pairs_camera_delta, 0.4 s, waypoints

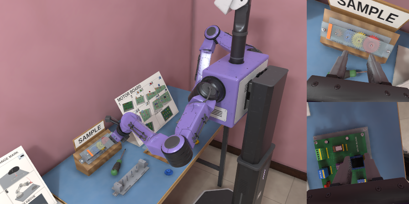R 315 58 1702, 24 65 72, 82 26 -50, 31. L -212 199 1352, -54 53 65, 44 -48 76, 45. Base. Camera 987, -4 -86 -51

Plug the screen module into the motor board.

R: position x=+0 y=+2 z=+2 rotation rx=-0.9 ry=+1.2 rz=-0.4 grip=-9 | L: position x=+1 y=-1 z=-1 rotation rx=+0.1 ry=+0.4 rz=+0.2 | base forward=+0 left=+0 turn_left=+0.0
